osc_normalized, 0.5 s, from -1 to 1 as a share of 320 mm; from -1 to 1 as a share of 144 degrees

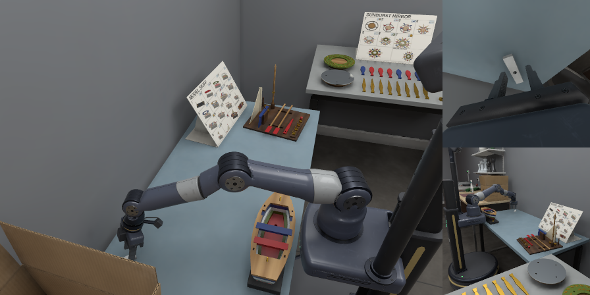R 753 235 798, 21 23 -95, -70 71 1, 42. Base. Camera 234 760 1788, 23 -74 -64, -97 -26 -4

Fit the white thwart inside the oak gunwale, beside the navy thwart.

[0.045, 0.009, -0.018, 0.002, -0.005, 0.008, 0.24, 0.000, 0.000, 0.000]
